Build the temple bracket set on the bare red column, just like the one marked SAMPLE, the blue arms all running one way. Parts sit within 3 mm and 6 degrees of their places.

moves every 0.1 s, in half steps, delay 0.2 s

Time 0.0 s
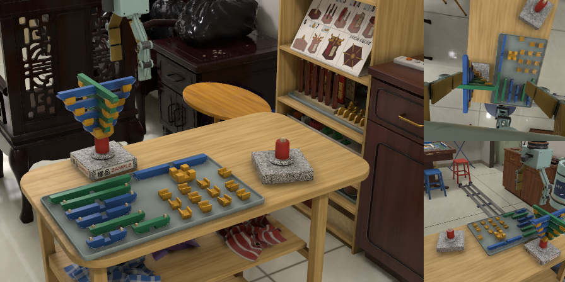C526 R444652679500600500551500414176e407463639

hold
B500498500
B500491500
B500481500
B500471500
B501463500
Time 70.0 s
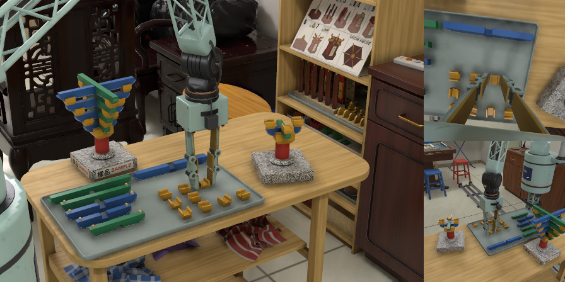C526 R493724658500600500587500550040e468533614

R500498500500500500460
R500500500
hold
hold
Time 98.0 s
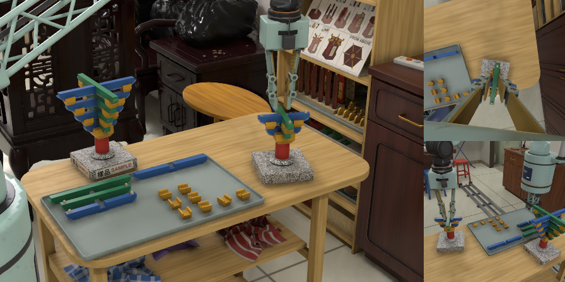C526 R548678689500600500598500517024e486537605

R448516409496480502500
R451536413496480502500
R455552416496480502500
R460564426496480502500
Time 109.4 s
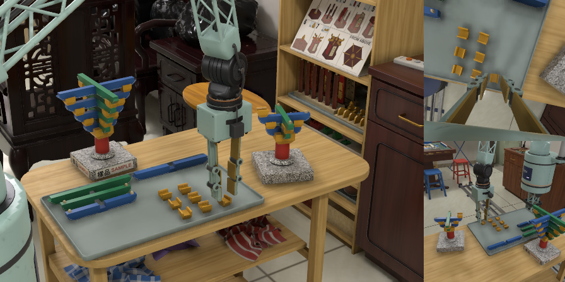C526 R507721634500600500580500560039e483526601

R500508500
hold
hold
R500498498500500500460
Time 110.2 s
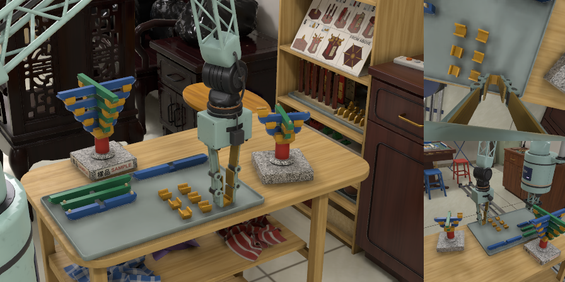C526 R507724634500600500580500560027e484528602

hold
R500490500
R502474502
R509452505
R518436514500502500500
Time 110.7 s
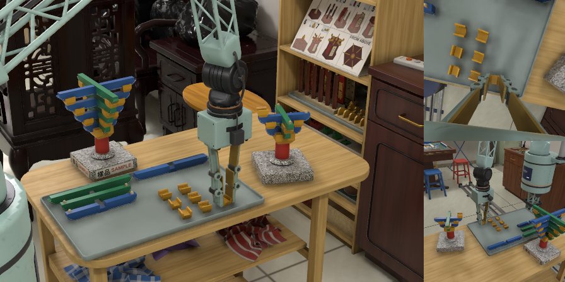C526 R507723634500600500580500560027e483526601

R533424525500510500500
R546420535498516502500
R554420541498518502500
R559420544500520500500
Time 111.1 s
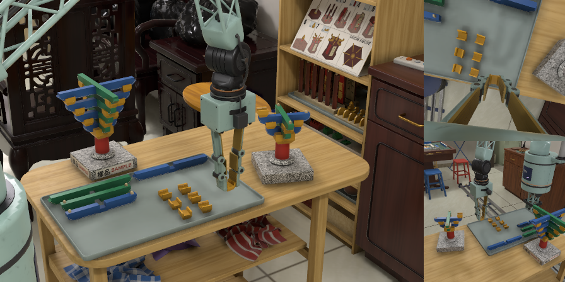C526 R512709638501600501583499556027e481517596

R559422544500520500500
R559424546500520500500
R559424546500520500500
R559424546500520498500
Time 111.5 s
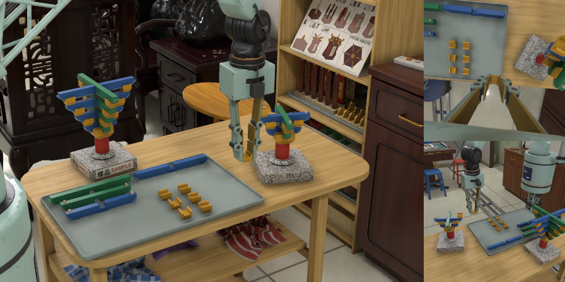C526 R524692647499600500590501544027e482511592

R561424546502520498500
R561426546500520498500
R561428546500520498500
R557434546502520498500
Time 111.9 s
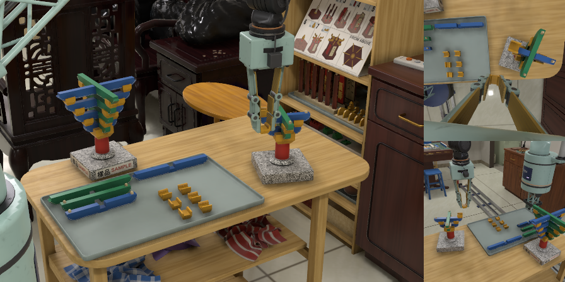C526 R535678655499600500595501532027e483510590

R550446541502516498500
R544458534502510500500
R535482529
R526500519
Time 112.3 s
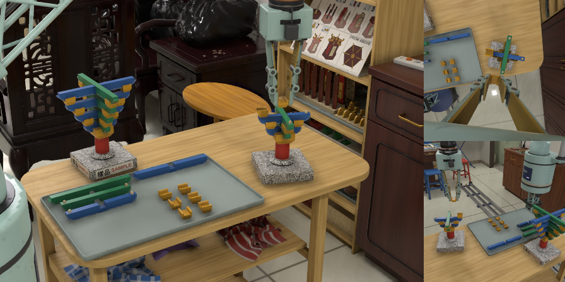C526 R547663664500600500598501519027e485512590

R513514511502502498500
R506516503
R500510500
hold
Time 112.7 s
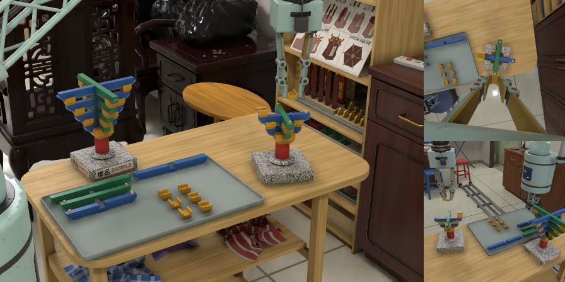C526 R553662668499600500599501516027e488517591

R500500500
hold
hold
hold
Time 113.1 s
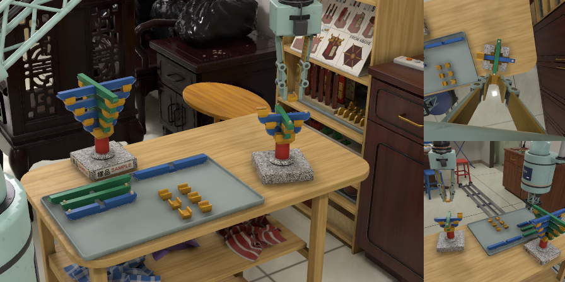C526 R553663668500600500599500517027e488516591

hold
R500514500
R500528500
R502548500
R502558498
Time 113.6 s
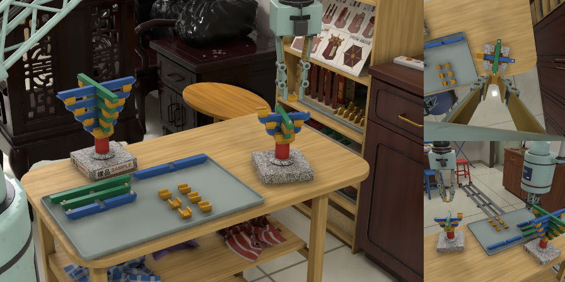C526 R553664668500600500599500517027e488518592

R500556498
R500546500
R500530500
R500522500
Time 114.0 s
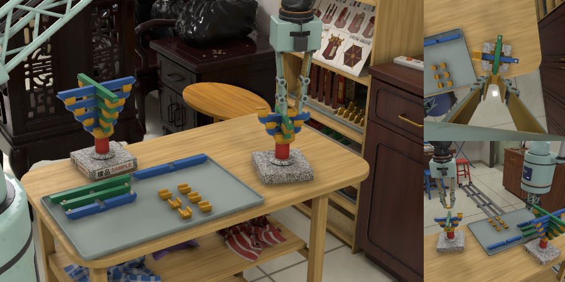C526 R553676668499600500599501517027e491525594

R498508500
hold
R500500500
R500500498498498500500
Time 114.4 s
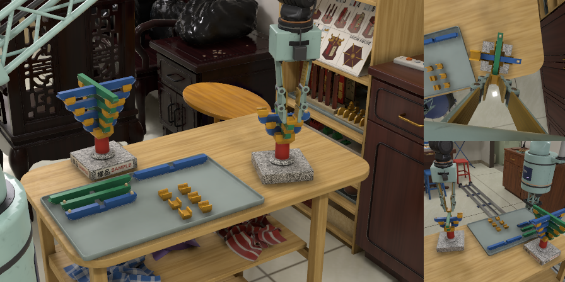C526 R553679668500600501599500517027e491526595

hold
R500500500500500500500
hold
hold
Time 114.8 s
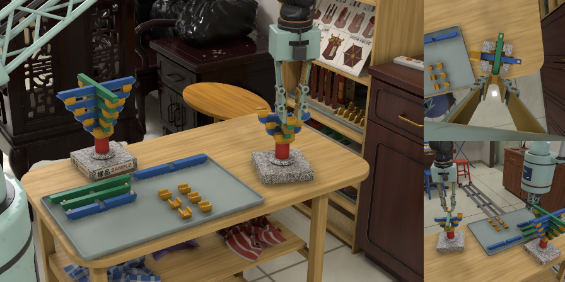C526 R553679668500600500598500517027e491526595

R500500500500500500510
R500500500500500500509
hold
hold
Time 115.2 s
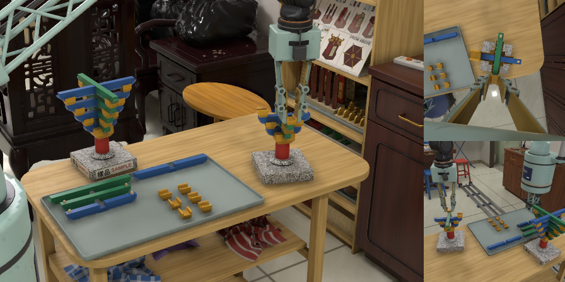C526 R553679668500600500599500517027e491526595

R500498500
R500488500
R498474500
R489458495
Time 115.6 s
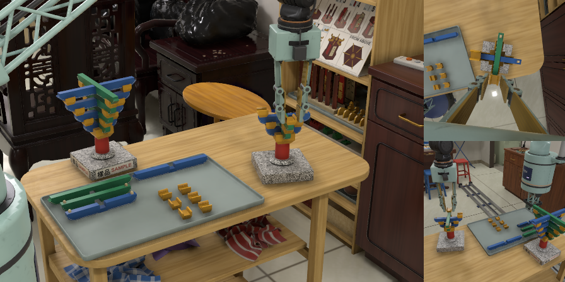C526 R553679668500600500599500517036e491525595

R477454488
R449462475500496500500
R422478466498492500504
R405502457498490500500
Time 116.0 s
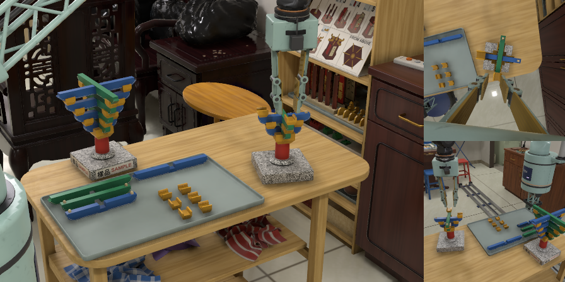C526 R548670666500600501598499518036e486516592

R403522456498490502500
R407542455498490502500
R411552459496490502500
R414560461496488502500
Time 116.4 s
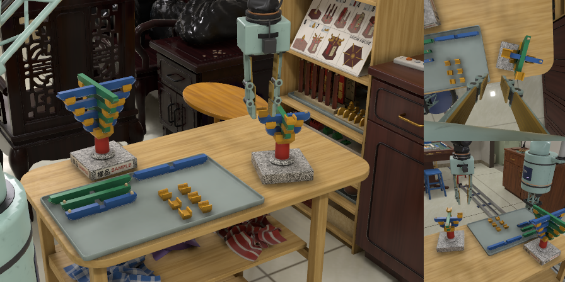C526 R528674657501600502597498525040e477504590

R417562460496488504500
R420566462498490504500
R422570464498490502500
R422572464498490502500
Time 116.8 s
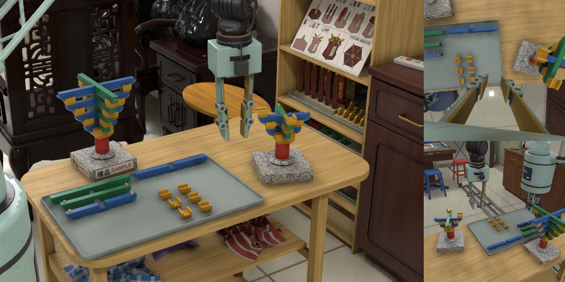C526 R512685650501600500595499532040e473504593

R424572466498490502500
R432572467500490502500
R439568470500490502500
R453562477
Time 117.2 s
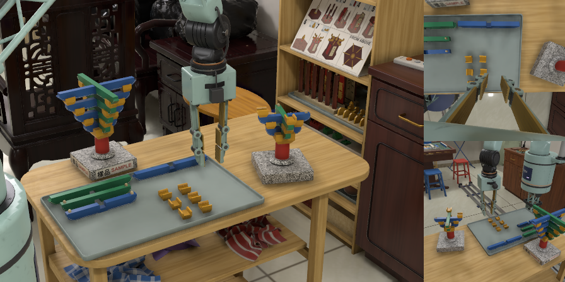C526 R496701643501600500592499539040e469508599

R471554487
R485538493
R496524498
hold
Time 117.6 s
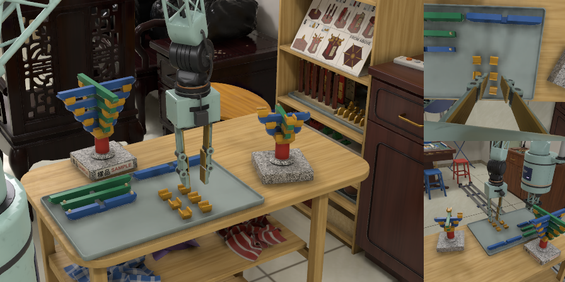C526 R487713639500600500591500542040e468516605

hold
hold
hold
hold
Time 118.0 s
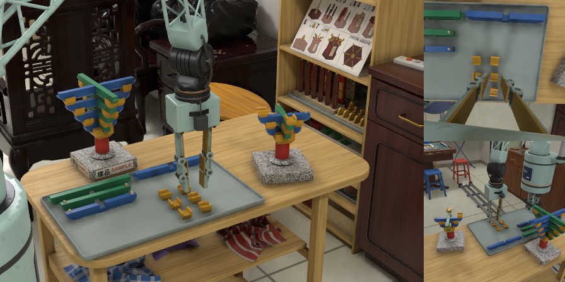C526 R487715639500600500591500542040e468518606

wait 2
R500510500
R500522500
R500536500
R500540498
